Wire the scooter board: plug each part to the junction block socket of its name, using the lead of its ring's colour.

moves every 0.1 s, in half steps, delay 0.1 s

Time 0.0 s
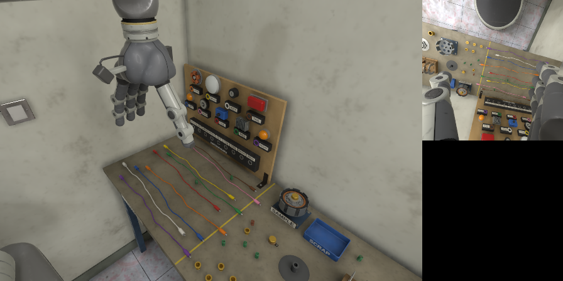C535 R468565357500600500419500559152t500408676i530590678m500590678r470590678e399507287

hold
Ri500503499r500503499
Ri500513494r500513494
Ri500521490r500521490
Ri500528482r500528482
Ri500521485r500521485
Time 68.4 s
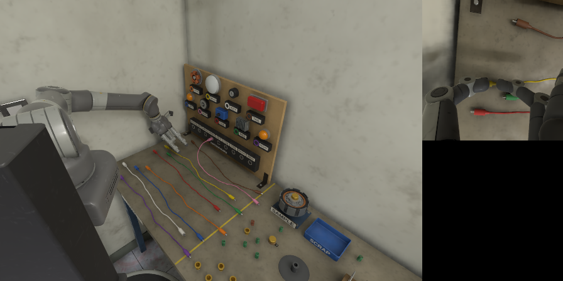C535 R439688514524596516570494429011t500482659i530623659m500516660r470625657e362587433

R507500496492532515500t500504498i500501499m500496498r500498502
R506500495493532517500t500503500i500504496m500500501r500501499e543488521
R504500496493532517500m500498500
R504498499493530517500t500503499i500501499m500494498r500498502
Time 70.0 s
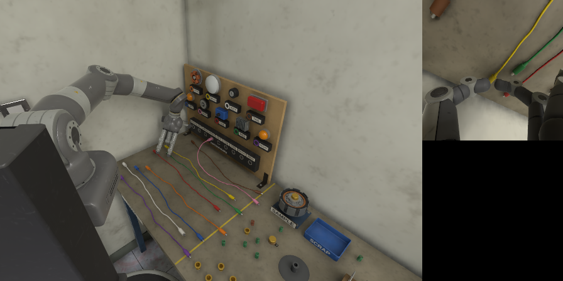C535 R441688512476597500476494403006t500484658i530622659m500513660r470621660e401574446

R500502500502534514500
R503502500503534513500
R501502501506532513500r500503497
R499502501505532512500
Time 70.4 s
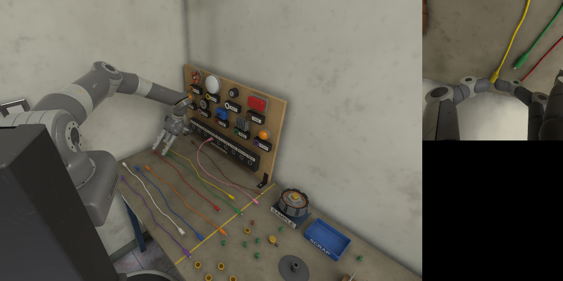C535 R441689513468595508455493411006t500484658i530622659m500513660r470621660e403572447

R499506501505532512500e501492501
R497508503505530509500r500503497
R498510504504524507500
R500506503503514503500
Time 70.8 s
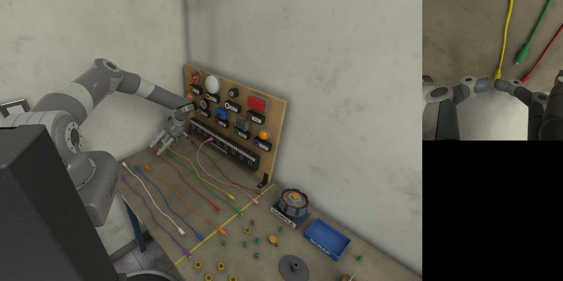C535 R441690513464591520435492424006t500484658i530622659m500513660r470620661e404570447

R501504499r500503497
hold
Rr500503497
R499500499r500503497
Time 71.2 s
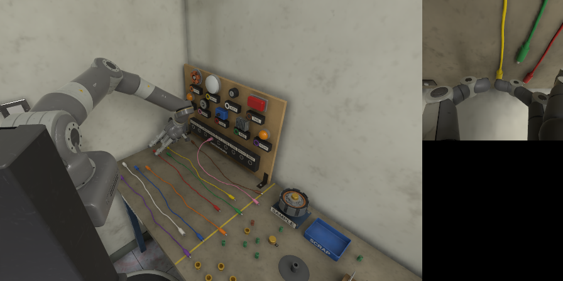C535 R441691514464590524431492428006t500484658i530622659m500513660r470618663e404570447

R496506493492498494500r500503497
R494512484482496486500
R493514480478496482500
R494514481481496482500
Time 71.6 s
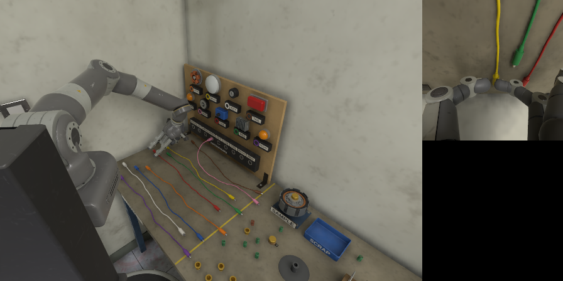C535 R440692511470594515432490428006t500484658i530622659m500513660r470616665e401571446

R496518490488498489500r500506495
R497522500
R498520504
R494516505r500505496
